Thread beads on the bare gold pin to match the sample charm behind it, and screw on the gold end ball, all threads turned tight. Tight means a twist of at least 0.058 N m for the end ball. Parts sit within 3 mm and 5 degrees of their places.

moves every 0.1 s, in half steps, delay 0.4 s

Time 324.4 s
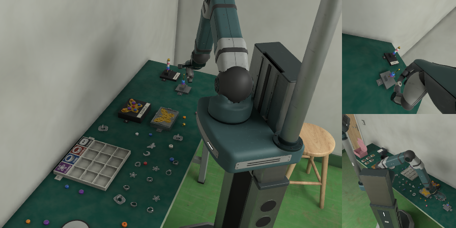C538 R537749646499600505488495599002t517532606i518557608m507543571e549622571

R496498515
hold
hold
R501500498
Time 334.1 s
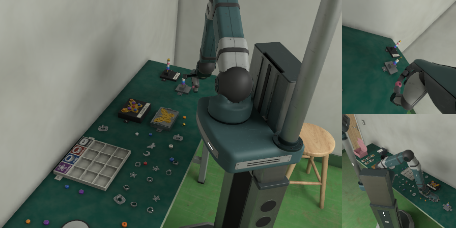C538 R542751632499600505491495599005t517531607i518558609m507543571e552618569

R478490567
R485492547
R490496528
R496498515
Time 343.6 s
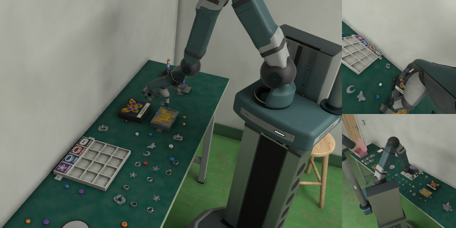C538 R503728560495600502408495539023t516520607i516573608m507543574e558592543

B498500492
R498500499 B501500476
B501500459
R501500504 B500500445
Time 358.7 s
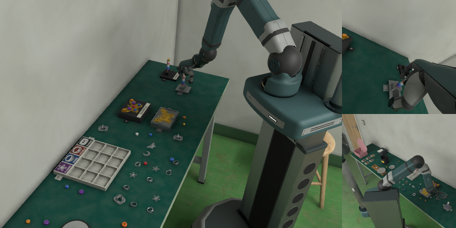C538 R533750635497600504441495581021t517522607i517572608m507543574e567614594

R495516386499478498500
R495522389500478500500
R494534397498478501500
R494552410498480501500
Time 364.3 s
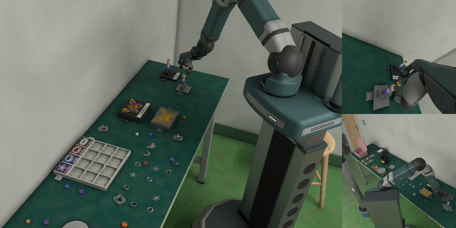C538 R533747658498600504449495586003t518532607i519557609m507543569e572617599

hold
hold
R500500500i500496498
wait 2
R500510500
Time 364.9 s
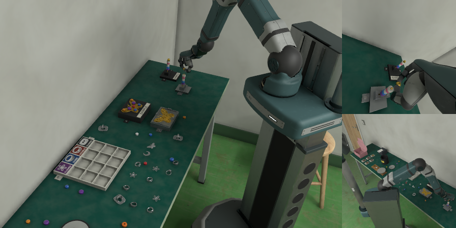C538 R533747659497600504450495587003t518532607i519557609m507543569e572617599

R500522500
R503524500
R501520502
R500514500
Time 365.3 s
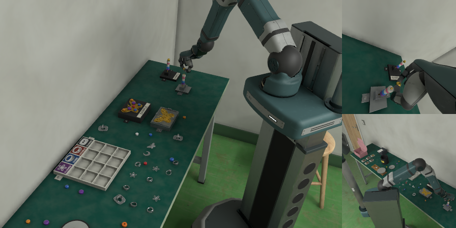C538 R533748659497600504450495587002t518532607i518557609m507543569e572618600

R499512498
hold
R500502500
hold
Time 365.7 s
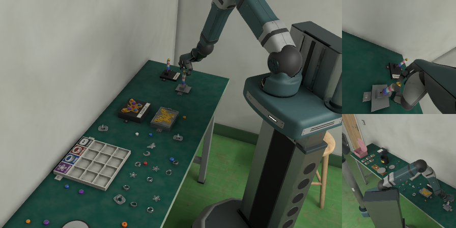C538 R533752659498600504450495587002t518532607i518557609m507543569e571621601

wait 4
Ri500498499
Rt501500500i500499500
Rt500497501i500502500
Rt500495501i500504500
Rt498489499i498513499m500500501
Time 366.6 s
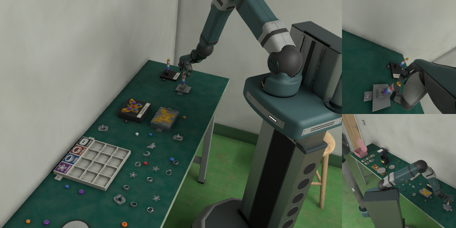C538 R533753659497600504450495587002t518532607i518557609m507543569e571622602

Rt498490500i498514499m500500503
Rt499496500i499509499m500500504
Rt500500499
Rm499500502
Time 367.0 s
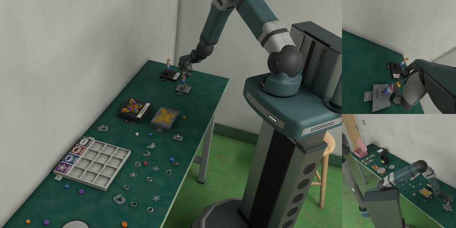C538 R533753659497600504450495587011t518527608i518562609m507543569e571622602

Rt500501499
R502492499
R502480499
R500466497
R501454494
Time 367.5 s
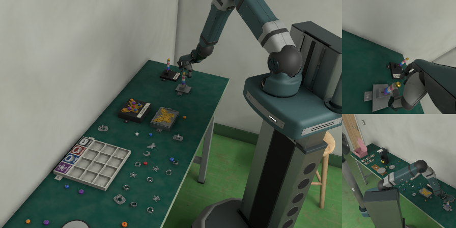C538 R533753659497600504450495587020t517522606i517571608m506543574e571622602

R499454493
R499464493
R499480496
hold
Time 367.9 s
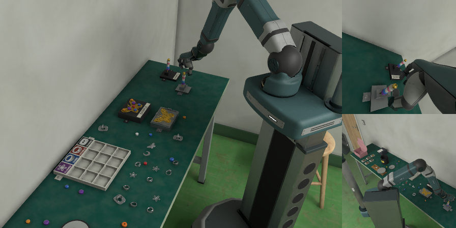C538 R534747659497600504450495587019t517523606i517571608m506543574e572617599

R500498500
hold
hold
hold
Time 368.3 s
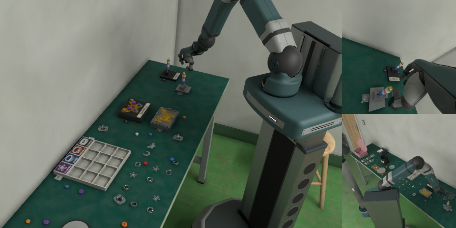C538 R533742658497600504450495586019t517523606i517571608m506543574e573613597

Rt500500501i500501502m500500501
Rt501495509i500508511m500501512
Rt501483516i501521517m499512533
Rt501473516i505529513m499542547
Rt500471508i507523505m501555538
Rt498481501m502545517
Rt497491498i503504499m502528502
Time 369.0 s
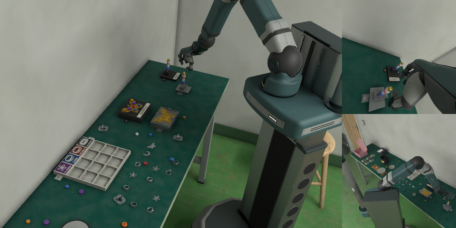C538 R533741658497600504450495586031t518517616i517581620m506544588e573613597

hold
Rm500507500
Rt499513502i498495501m497484501
Rt499515501i498485503m497484501
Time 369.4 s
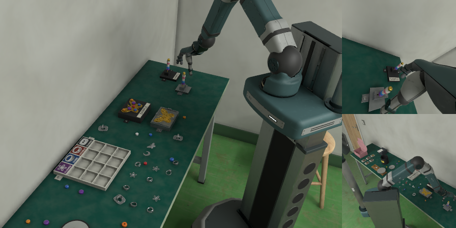C538 R533741658497600504450495586096t517489623i523605625m507600626e573613597

Rt500515501i500484503m497488502
Rt500509500i502484502m499485498
Ri502484501m500485498
Ri500484500m500485498
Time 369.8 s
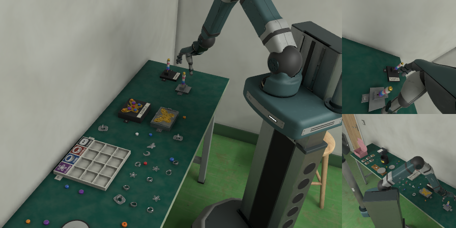C538 R533741658497600504450495586083t515498625i522599626m504593626e573613597

Ri499484499m501486496
Ri498485498m501486496
Ri498485497m501486495
Ri499485496m500487494
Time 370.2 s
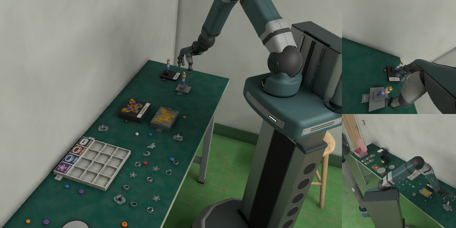C538 R533741658497600504450495586055t515507625i524578628m503576625e573613597

Ri499486495m500487493
Ri499486494m500488493
Ri499488494m501490494
R497500500501492494500i499491495m501490495
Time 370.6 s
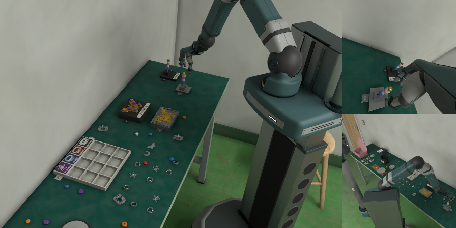C538 R533741658497600504450495586037t515507625i522559625m504559619e573613597

R491502502500480484500i499494495m501491495
R483504504499464470500i499496496
R477508503496446457500i500497496m500497498
R474510503491428448500i500497496
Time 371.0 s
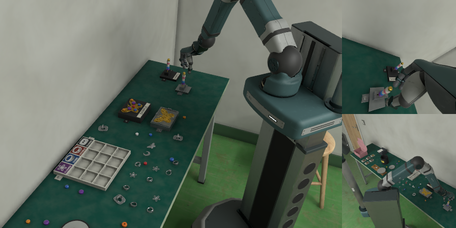C538 R533741658499600504448496586022t515507625i521543617m505545611e573613597

R474512500486414442500i500497496
R479512496482406443500
R486512488480402447500t500499500
R495510484478400454500
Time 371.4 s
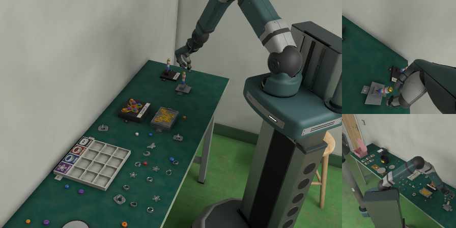C538 R530743659524597506423516562016t515507625i520538612m505539608e570615597

R504506479477398462500
R511504478479398471500
R515502480484400480500
R517500483491402489500
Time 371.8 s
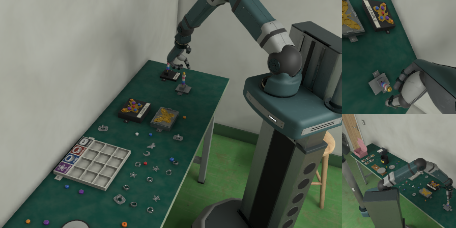C538 R528745657550584521414552498016t515507625i520536609m505539608e564624599

R520500487496402495500
R521500491499404498500
R522504492499406498500
R520508496500412500500
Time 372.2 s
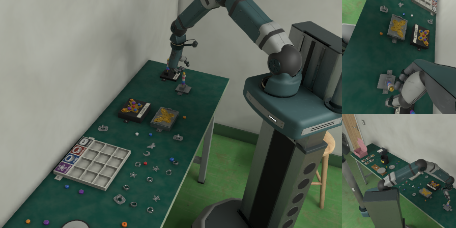C538 R531745655539580546447560440016t515506625i520536609m505539608e562626598

R518512501500420500500
R515512503500436500500
R511512504500454500500
R507512502500472500500
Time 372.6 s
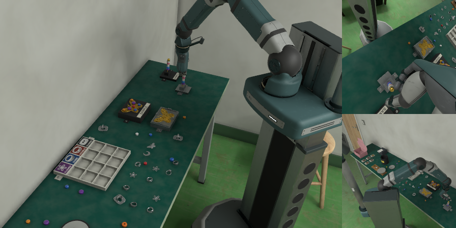C538 R533746654503580560495560420016t515506625i520536609m505539608e564621597

R503510500
R500506500
hold
hold
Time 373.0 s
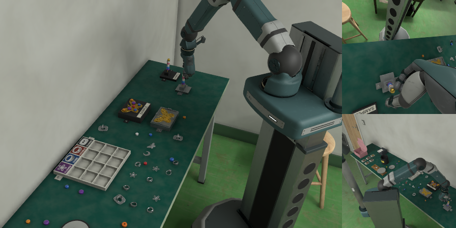C538 R535749654482580558524560424016t515506625i520536609m505539608e566621598

hold
R500508500
R500516503
R500518503
R500516500
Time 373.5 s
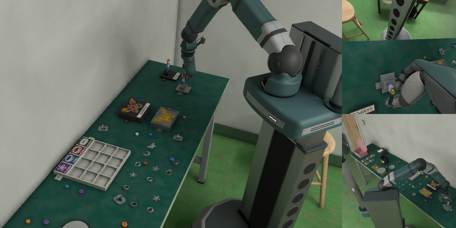C538 R535749654482580557524560424016t515506625i520536609m505539608e566622599

R498510501
R500506503
R499502506
hold
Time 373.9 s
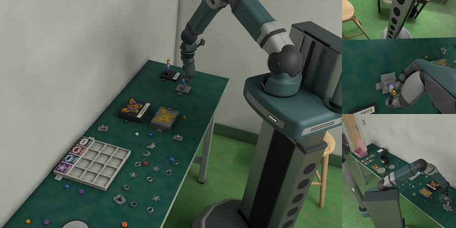C538 R535753654482580557524560424016t515506625i520536609m505539608e565624600

hold
hold
Rt498507500
hold
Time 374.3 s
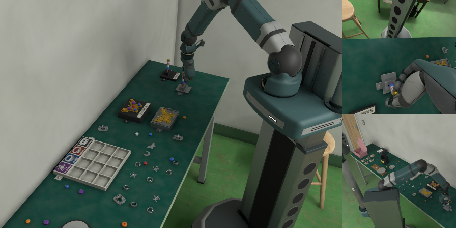C538 R535753655482580557524560424016t515506625i520536609m505539608e565625600

R500500500t498507500
Rt500506500
Rt500505500
Rt501505500
Rt500503500
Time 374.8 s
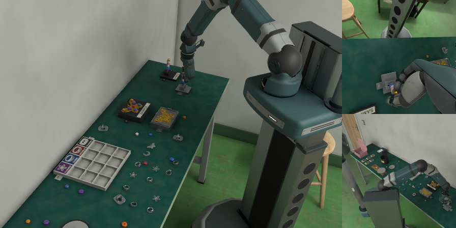C538 R535753655482580557524560424009t513513625i520536609m505539608e565625600

Rt500503500
Rt500504500i500501500
Rt499504500m500499499
hold
Rm500498499
R500500500500502500500
R497500500500512500500
R493500498500526500500
R489502496500544500500
R487500497500560500500
R483500498500574500500
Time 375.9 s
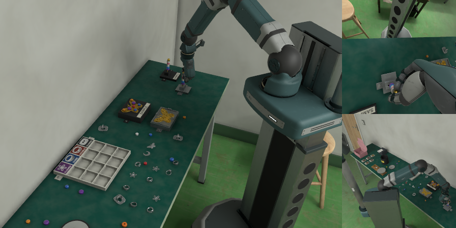C538 R535753655482580558523560424007t513516625i520537609m505539608e565625600

R483500501500584500500
R483502504500588500500
R482500507500588500500
R483502508500590500500
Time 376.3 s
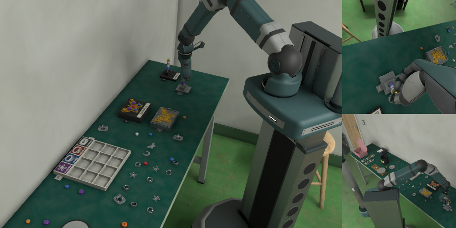C538 R533753655503580560496560420006t512516625i520537609m505538607e563628600

R486500511500590500500
R488502514500590500500
R491500518500590500500
R494502518500590500500t503505500i500498500m500503502
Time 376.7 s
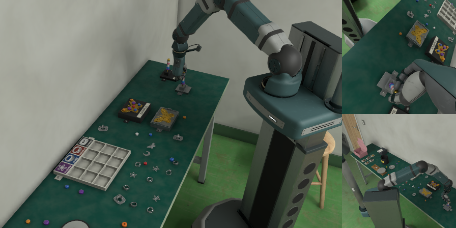C538 R531753655537580547450560437006t512516625i520537610m505537606e561633601

R497502518500590500500t505504501m500503503
R499500518500590500500
R502502519500588500500t504504500m500503503
R505502519500588500500t502506500i500500499
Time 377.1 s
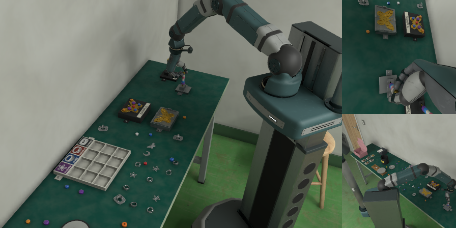C538 R530753657558580515423560479005t512517625i520537610m505537606e561639603

R508502517500590500500t499505500i500501500
R511500514501590502500
R513500513501590502500
R514500512500590500500
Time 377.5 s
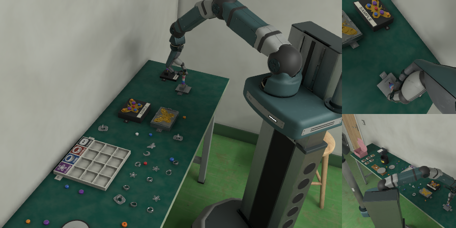C538 R529753659556580478426561529003t517519626i520536610m505539607e563644606

R515502509500590500500
R518502506500588500500
R520502502500588500500
R518500501500590500500t497504499m500497498
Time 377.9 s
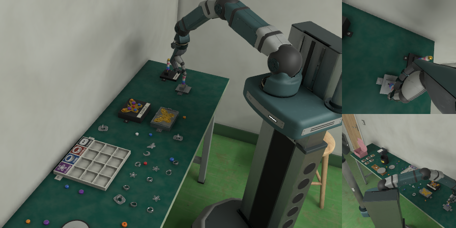C538 R531753661532580449458560568004t516520626i520536609m505541609e567643608

R519500498500590500500
R518500493500590500500
R518500491500590500500t497504500m500497499
R517500489500590500500
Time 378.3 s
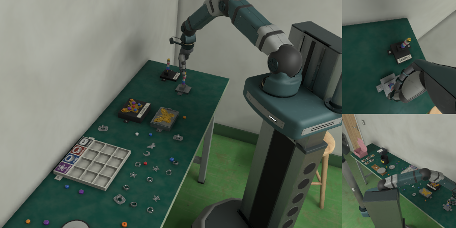C538 R533754662496580440506560579004t516520626i520536609m505541609e570639609

R514500486500588500500
R510500484500588500500
R509500482500590500500
R506500482500590500500
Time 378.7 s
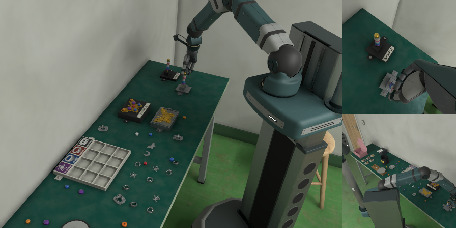C538 R535754662461580454553560560004t515519626i520536609m505540609e572633608

R503500482500590500500
R501500482500590500500
R498500481500588500500
R495500484500580500500t500504500m500499498
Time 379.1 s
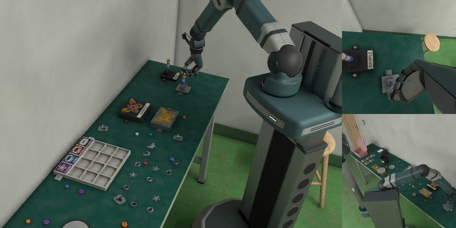C538 R536754660441580487578560517005t514518626i520536609m505540609e572627606

R494500487500570500500
R495500491500554500500
R495500494500538500500m500501501
R497500497
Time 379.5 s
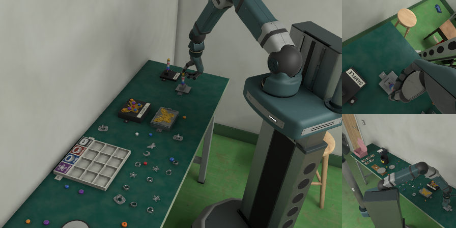C538 R537754657445580524573560468000t513522626i520536609m505538608e570625603

R500500500499506498500
hold
R500500500500500500500
hold
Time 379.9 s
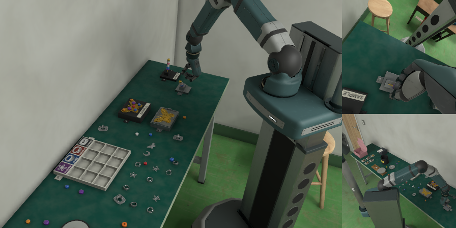C538 R536754656456580542558561445000t513523626i520536609m505539607e568624602

hold
hold
hold
hold
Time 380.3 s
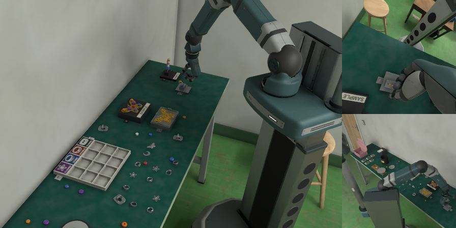C538 R536754656457580542557560444000t513523626i520536609m505539608e568625602

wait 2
Rt501505499
Rt502498499
Rt503493500
Rt503492501
Rt502492500
Rt500493500
Rt499493500
Rt499493500
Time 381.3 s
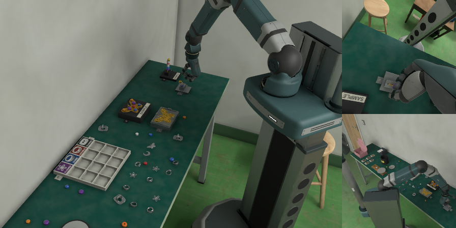C538 R536754656457580542558560445004t516519626i520536609m505539608e568625602

Rt499493499
Rt499494499
Rt499494499
hold
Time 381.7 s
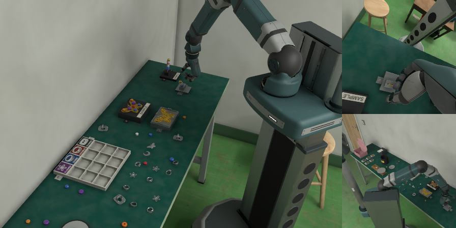C538 R536754656457580542558560445012t515511626i520536609m505539608e568625602

hold
R505488496t500501500
R508476494500498500500
R509466498504486502500
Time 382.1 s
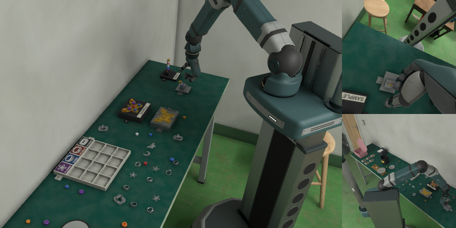C538 R536754656457580542558560445019t514504625i520536609m505539608e568625602

R507464502508472504500
R506472511516452507500
R507482512523436507500
R511492514532424505500
R510494515540416501500
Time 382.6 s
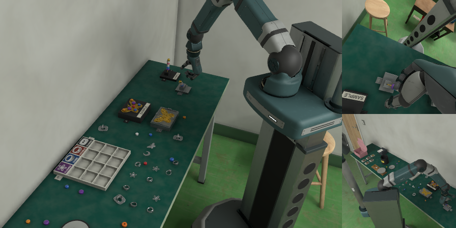C538 R537749656453579540560562449018t515504625i520536609m505539608e570619600

R508496514546412496500
R506494511551412490500
R505492506554414485500
R503492503554416477500
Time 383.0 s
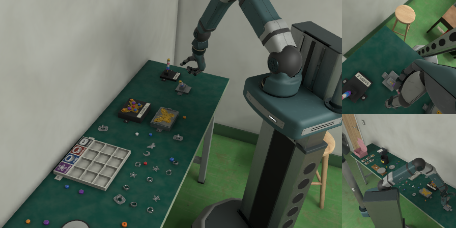C538 R538745658434570527571570493018t515505625i520536609m505539608e575615599

R498490501553416470500
R492490499551418464500
R487488500546418458500
R482488499539418453500
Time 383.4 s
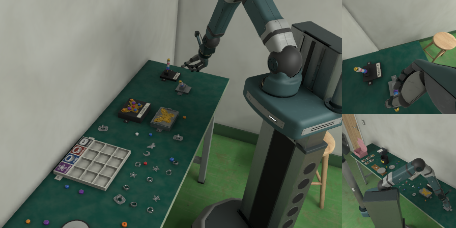C538 R539744659429570508560554559018t515505625i520536609m505539608e577614600

R476490502534418447500
R473492499531420446500
R475494497527426450500
R477494493523434456500
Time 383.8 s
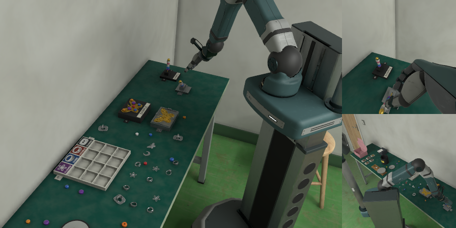C538 R538742659449586498522515596018t515505625i520536609m505539608e577613599

R484496493518450468500
R489498493511466478500
R495500497507484489500
R497500500502494496500
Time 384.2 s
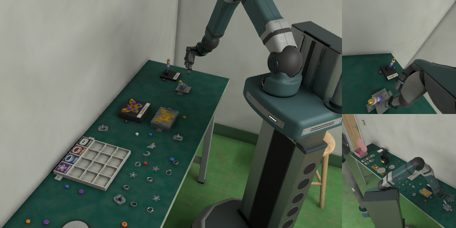C538 R535741659484599499470496595018t515505625i520536609m505539608e575612597

hold
hold
hold
Rt500509500i503536515m501536517
